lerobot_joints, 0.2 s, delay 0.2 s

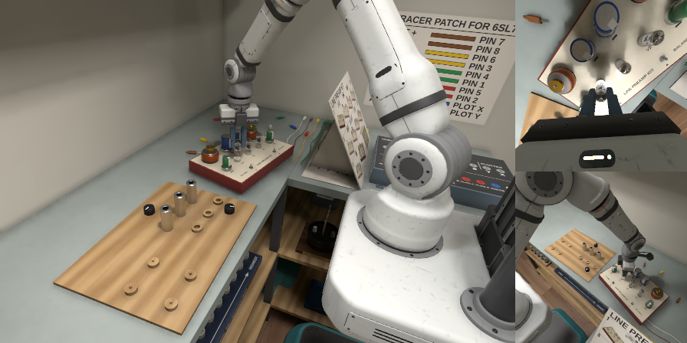R joints 26 35 106 0 39 28, 527 -231 108, 0 0 -100, -81 -58 0, 20. Torso joints 521. Base. Camera 174 556 537, 29 -80 -52, -93 -37 6
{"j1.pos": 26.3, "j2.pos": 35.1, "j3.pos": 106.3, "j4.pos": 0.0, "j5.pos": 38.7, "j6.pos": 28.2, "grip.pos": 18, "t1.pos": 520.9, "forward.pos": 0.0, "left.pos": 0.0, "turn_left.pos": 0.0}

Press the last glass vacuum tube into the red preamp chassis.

{"j1.pos": 26.2, "j2.pos": 36.4, "j3.pos": 106.7, "j4.pos": 0.0, "j5.pos": 37.0, "j6.pos": 28.3, "grip.pos": 9, "t1.pos": 521.0, "forward.pos": 0.0, "left.pos": 0.0, "turn_left.pos": 0.0}
